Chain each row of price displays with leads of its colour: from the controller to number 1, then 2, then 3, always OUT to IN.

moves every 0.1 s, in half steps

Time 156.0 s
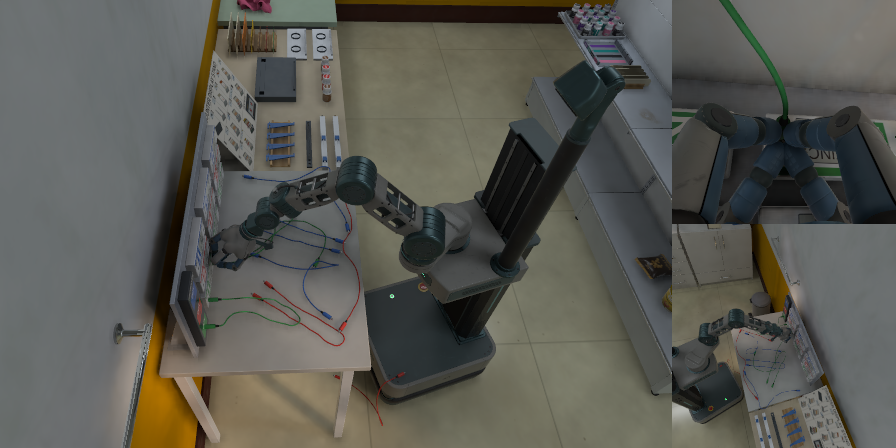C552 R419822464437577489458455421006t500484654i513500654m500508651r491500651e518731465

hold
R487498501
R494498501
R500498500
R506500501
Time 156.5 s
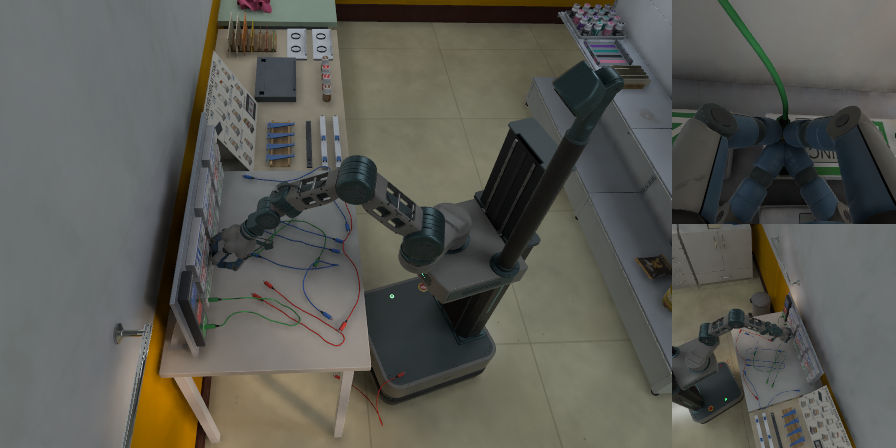C552 R419822464436576489459454421006t500484654i513500654m500508651r491500651e519730465

R506500499
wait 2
R504500501
Ri468500474r526500480
R502500500t500516491i477500483m500482487r517500488
Rt500501499i497500497m500502500r498500500
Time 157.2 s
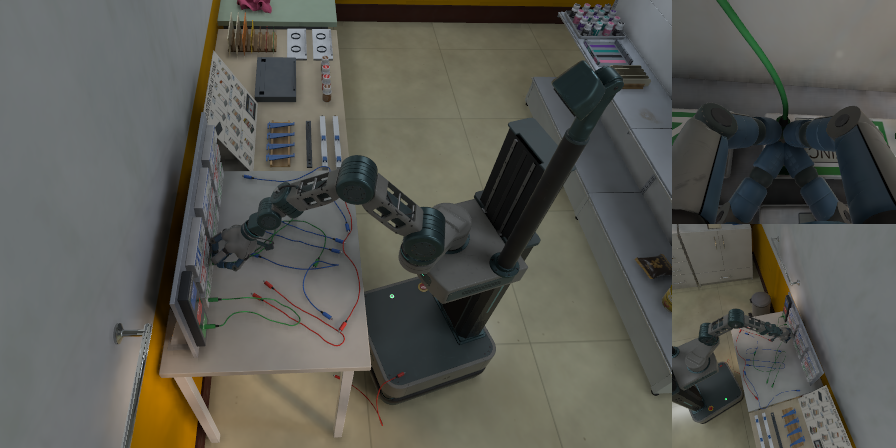C552 R419822464435575489460454421006t500484654i513500654m500509651r491500651e519730465

R500500500t500491503i512500503m500517506r484500506
Rt500489503i515500504m500518506r483500506
R502500500t500487504i517500504
R500498502t500491502i509500502m500510503r485500505
R502492502t500498501i502500501m500508503r486500505
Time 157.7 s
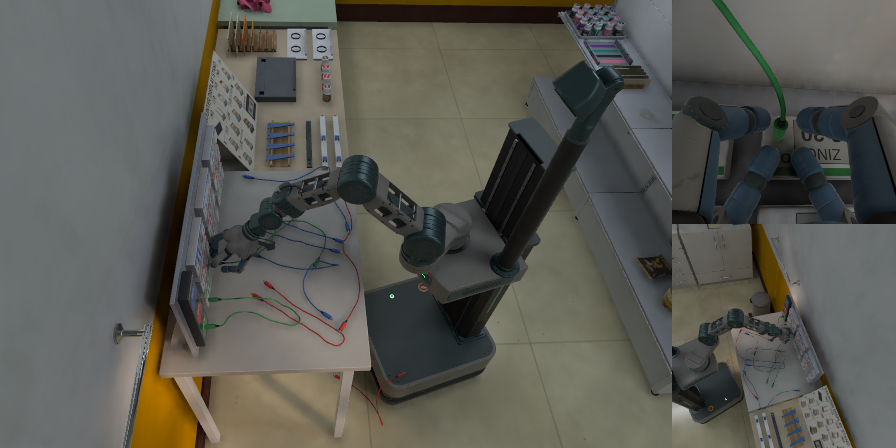C552 R421822463436576489459454421033t500471658i528500657m500522656r482500654e520730465

R507488504t500502500i499500500m500508503r485500506
R520480504m500507502r485500505
R532478505m500502500r492500503e534480495
R552476507500492498500t500505498i493500497m500491497r507500497e543478501
R569480511501482496500t500510496i485500494m500482493r520500492e546470514
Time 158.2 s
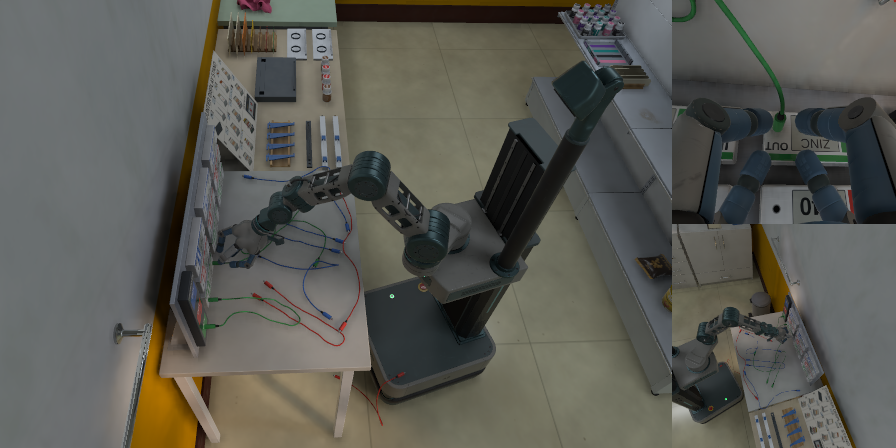C552 R427818464436576488461454420036t500474657i527500657m500528658r470500658e526726465

R586486518502468492500t500501500i499500500m500497500r505500499
R597496525502456488500t500503499i495500499m500496498r506500498
R610504531505444485500t500495502i507500503m500507503r493500503
R617510535507436485500i505500502r495500502
R619512535509432486500
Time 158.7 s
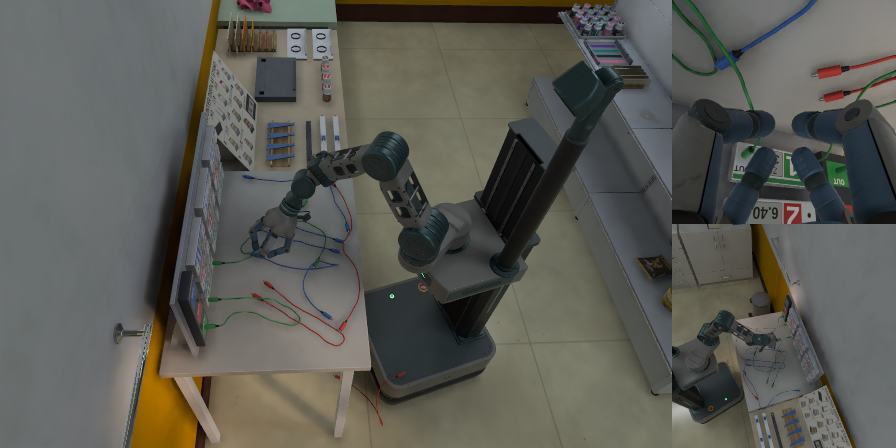C552 R454817471453582469492460409028t500476657i523500656m500523656r477500656e536718475

R622512534511432486500
R622512534513432486500
R618514533513432488500
R606512531512440490500
R589510525512450492500
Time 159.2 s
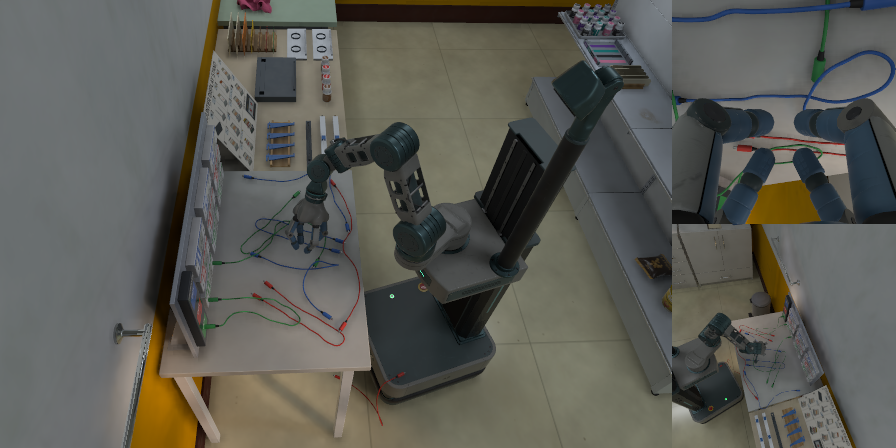C552 R487821480484590460545470416031t500475657i525500657m500525657r475500657e542715480

R566506516509462494500
R543504511505474495500
R521504507
R507502504502496498500
hold
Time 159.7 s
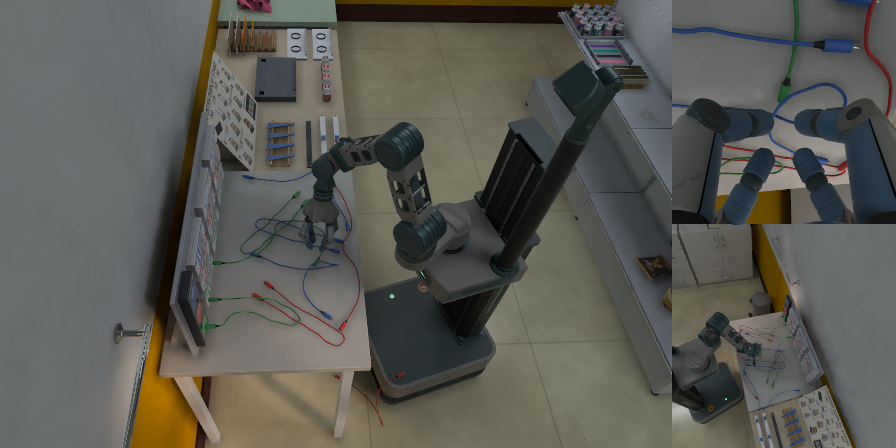C552 R495822482492592462557473422031t500475657i525500657m500525657r475500657e544714479

hold
hold
R501514504489508502500t500495500i505500500m500506500r495500500e494514519
R505532507481516504500
R510552512472524508500
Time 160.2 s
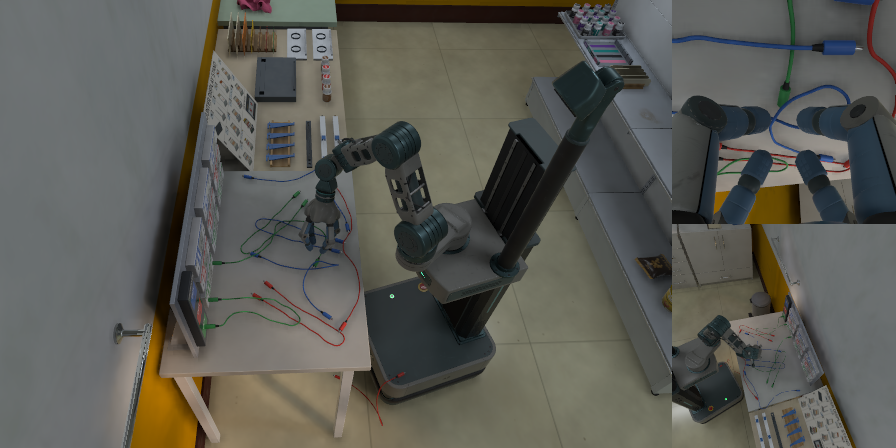C552 R496826482488588454552466421040t500471657i529500657m500529657r471500657e543717483

R510562512467528511500
R507560508476522509500
R502550500489512506500
R497536485
R491522476
